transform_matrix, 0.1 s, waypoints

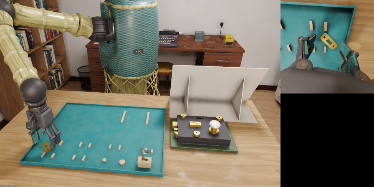R 705 -506 41, 0 0 -100, -57 -82 0, 75. Base. Camera 1492 -305 641, -85 21 -48, 24 97 0
matrix: 0.824 -0.566 -0.005 0.705 -0.566 -0.824 0.000 -0.506 -0.004 0.003 -1.000 0.041; gripper: 0.075
base: 0.000 0.000 0.000

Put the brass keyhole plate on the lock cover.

matrix: 0.683 -0.730 -0.009 0.704 -0.730 -0.683 -0.005 -0.504 -0.003 0.010 -1.000 0.043
base: 0.001 0.000 0.000
